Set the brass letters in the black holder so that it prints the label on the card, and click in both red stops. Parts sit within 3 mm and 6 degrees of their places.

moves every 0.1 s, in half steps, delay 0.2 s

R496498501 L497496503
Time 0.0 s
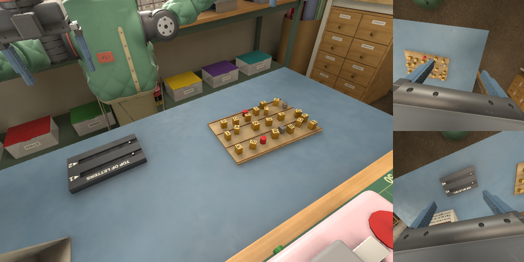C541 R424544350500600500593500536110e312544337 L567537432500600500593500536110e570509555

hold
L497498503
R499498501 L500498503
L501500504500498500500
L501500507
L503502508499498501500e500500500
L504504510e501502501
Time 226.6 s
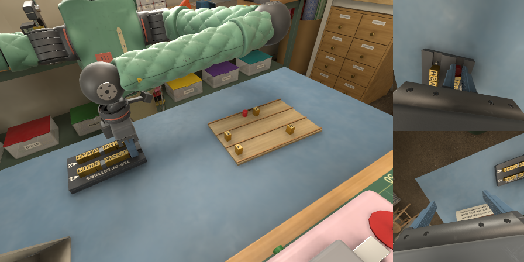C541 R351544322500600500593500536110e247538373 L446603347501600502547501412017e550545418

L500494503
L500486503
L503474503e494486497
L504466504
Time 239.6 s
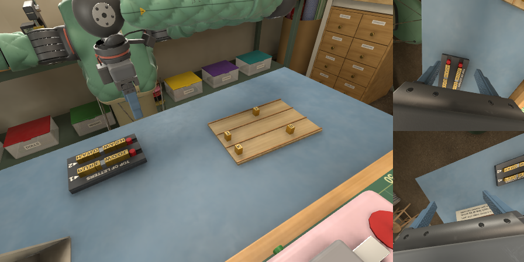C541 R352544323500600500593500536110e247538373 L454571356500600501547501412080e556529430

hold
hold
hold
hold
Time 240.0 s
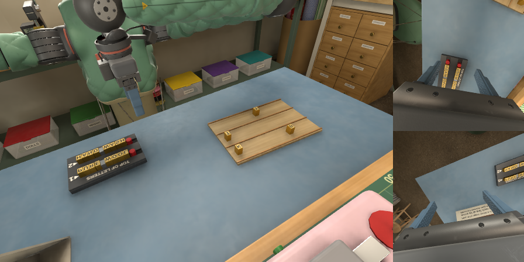C541 R351544322500600500593500536110e247538373 L455570356501600501547500412080e556529430

hold
hold
hold
hold
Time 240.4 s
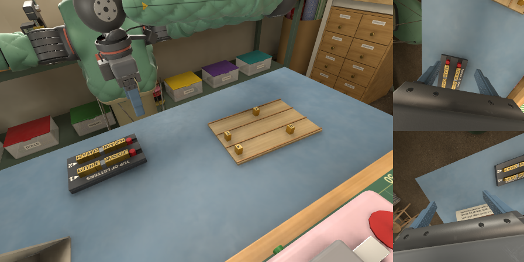C541 R352544323500600500593500536110e247538373 L455570356501600501547500412080e556529430

hold
hold
hold
hold
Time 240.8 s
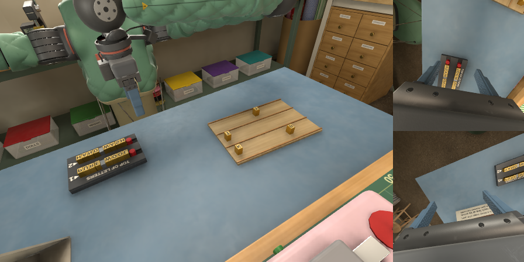C541 R352544323500600500593500536110e247538373 L455570356501600501547500412080e556529430

done
